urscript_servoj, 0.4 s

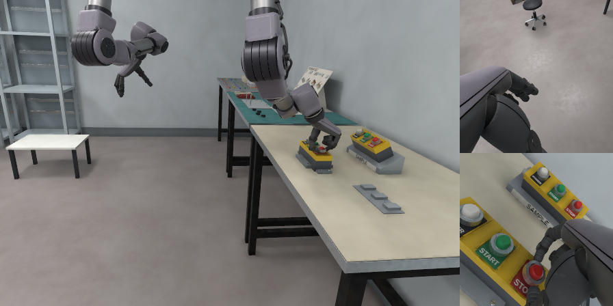R joints -23 10 89 -28 -48 72, 296 -410 862, -1 1 -100, 63 -78 -1, 20, tips 14 22 108, 23 69 110, 5 45 63, -12 43 56, -28 40 50. L joints -27 -4 126 -29 -96 123, 250 345 1023, 39 -8 -92, 49 -82 28, 96, tips 15 12 123, 26 -105 124, 5 -106 125, -16 -106 122, -40 -102 103. Torso joints 679. Base. Camera -776 -497 1211, 87 36 -34, 39 -92 4
servoj([-0.3996, 0.1773, 1.5458, -0.4905, -0.8366, 1.2638]) # right
rq_move(203) # right
set_thumb([0.014, 0.022, 0.108]) # right
set_index([0.023, 0.069, 0.110]) # right
set_middle([0.005, 0.045, 0.063]) # right
set_ring([-0.012, 0.043, 0.056]) # right
set_little([-0.028, 0.040, 0.050]) # right
servoj([-0.4731, -0.0720, 2.2016, -0.5139, -1.6730, 2.1444]) # left
rq_move(0) # left
set_thumb([0.015, 0.012, 0.123]) # left
set_index([0.026, -0.105, 0.124]) # left
set_middle([0.005, -0.106, 0.125]) # left
set_ring([-0.016, -0.106, 0.122]) # left
set_little([-0.040, -0.102, 0.103]) # left
set_torso([0.679])
set_base([0.000, 0.000, 0.0000])

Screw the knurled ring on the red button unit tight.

servoj([-0.4757, 0.3732, 1.6265, 0.2091, -0.5175, 0.2471]) # right
set_thumb([0.015, 0.023, 0.108]) # right
set_middle([0.005, 0.044, 0.073]) # right
set_ring([-0.012, 0.040, 0.064]) # right
set_little([-0.027, 0.037, 0.059]) # right
servoj([-0.4732, -0.0731, 2.2012, -0.5158, -1.6717, 2.1446]) # left
set_base([0.000, 0.000, 0.0001])
